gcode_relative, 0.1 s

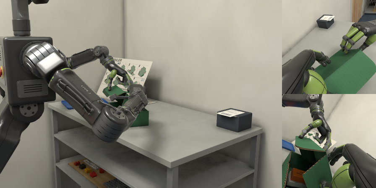R 483 -57 130, 33 68 -66, 38 54 75, 44, tips 15 17 124, 24 76 125, 6 76 125, -10 40 66, -22 39 59. L 478 64 164, -22 -30 -93, -84 55 2, 79, tips 15 1 124, 24 -93 126, 7 -93 125, -10 -40 66, -22 -39 60. Base. Camera -220 -1234 442, 53 83 -20, 84 -54 0

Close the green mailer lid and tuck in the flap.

T2 G91 G1 X-0.4 Y-0.6 Z-0.1 A0.0 B0.1 C0.0 S78.9
